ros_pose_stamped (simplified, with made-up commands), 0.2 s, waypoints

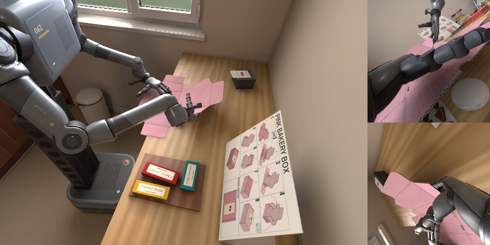R 618 38 976, 3 100 -8, 38 -9 -92, 96, tips 17 -13 122, 29 106 123, 6 108 124, -18 108 121. L 435 245 831, 45 -29 -84, -70 47 -54, 88, tips 124 -4 34, 29 -107 123, 6 -108 124, -18 -107 121. Base. Camera 587 -649 1605, 0 67 -74, 100 4 3
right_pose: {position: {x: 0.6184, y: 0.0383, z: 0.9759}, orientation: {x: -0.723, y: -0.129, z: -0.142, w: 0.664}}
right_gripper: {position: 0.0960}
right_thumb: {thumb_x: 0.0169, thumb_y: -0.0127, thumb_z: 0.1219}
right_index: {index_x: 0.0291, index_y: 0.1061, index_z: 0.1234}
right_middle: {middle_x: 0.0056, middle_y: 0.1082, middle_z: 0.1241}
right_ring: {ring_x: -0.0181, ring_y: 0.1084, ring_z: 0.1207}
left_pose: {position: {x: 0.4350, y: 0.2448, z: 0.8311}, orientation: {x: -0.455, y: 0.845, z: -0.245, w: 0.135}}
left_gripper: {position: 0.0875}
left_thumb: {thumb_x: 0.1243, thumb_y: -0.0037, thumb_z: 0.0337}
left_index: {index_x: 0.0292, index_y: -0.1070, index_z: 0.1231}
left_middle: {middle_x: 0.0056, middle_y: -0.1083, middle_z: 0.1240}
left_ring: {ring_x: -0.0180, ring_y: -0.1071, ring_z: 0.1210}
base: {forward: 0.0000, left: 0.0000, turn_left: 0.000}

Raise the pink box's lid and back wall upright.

right_pose: {position: {x: 0.6034, y: 0.0419, z: 0.9871}, orientation: {x: -0.722, y: -0.207, z: -0.132, w: 0.647}}
right_thumb: {thumb_x: 0.0168, thumb_y: -0.0127, thumb_z: 0.1219}
right_index: {index_x: 0.0291, index_y: 0.1059, index_z: 0.1235}
right_middle: {middle_x: 0.0056, middle_y: 0.1062, middle_z: 0.1251}
right_ring: {ring_x: -0.0181, ring_y: 0.1044, ring_z: 0.1217}
left_pose: {position: {x: 0.4331, y: 0.2457, z: 0.8199}, orientation: {x: -0.458, y: 0.850, z: -0.229, w: 0.123}}
left_gripper: {position: 0.0724}
left_thumb: {thumb_x: 0.1244, thumb_y: -0.0034, thumb_z: 0.0338}
left_index: {index_x: 0.0282, index_y: -0.1002, index_z: 0.1250}
left_middle: {middle_x: 0.0056, middle_y: -0.0973, middle_z: 0.1261}
base: {forward: 0.0001, left: 0.0000, turn_left: 0.000}
